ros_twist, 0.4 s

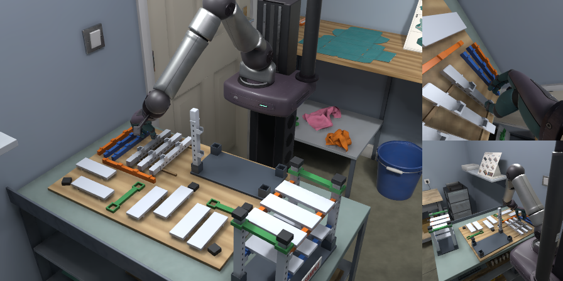R 461 -205 82, -38 -3 -93, 4 -100 1, 27, tips 15 26 124, 24 68 126, 6 68 125, -10 40 66, -21 39 60. Base. Camera 1461 785 969, -68 -49 -55, -57 82 -2

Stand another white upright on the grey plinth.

twist: {linear: {x: 0.002, y: 0.001, z: -0.039}, angular: {x: 0.00, y: 0.00, z: 0.00}}
gripper: {position: 0.027}
thumb: {thumb_x: 0.000, thumb_y: 0.000, thumb_z: 0.000}
index: {index_x: 0.000, index_y: 0.000, index_z: 0.000}
middle: {middle_x: 0.000, middle_y: 0.000, middle_z: 0.000}
ring: {ring_x: 0.000, ring_y: 0.000, ring_z: 0.000}
little: {little_x: 0.000, little_y: 0.000, little_z: 0.000}
cmd_vel: {linear: {x: 0.000, y: 0.000}, angular: {z: 0.000}}
